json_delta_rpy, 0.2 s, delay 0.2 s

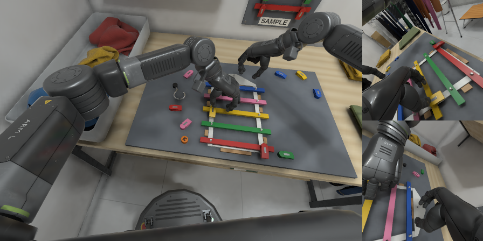R 539 -305 104, 0 0 -100, 70 72 0, 32, tips 15 23 125, 24 71 125, 6 71 125, -10 40 66, -21 39 60. L 432 -188 57, 0 -1 -100, 29 96 -1, 33, tips 15 -23 125, 23 -71 125, 6 -70 126, -10 -40 66, -22 -39 59. Base. Head -5 54. Camera 104 -10 521, 51 -5 -86, -9 -100 0

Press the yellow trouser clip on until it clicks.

{"right": {"position": {"x": -0.5, "y": -0.3, "z": 0.2}, "grip": 0.33}, "left": {"position": {"x": -0.6, "y": 0.0, "z": -3.8}, "rotation": {"roll": 0.1, "pitch": -0.2, "yaw": 0.0}, "grip": 0.33}}
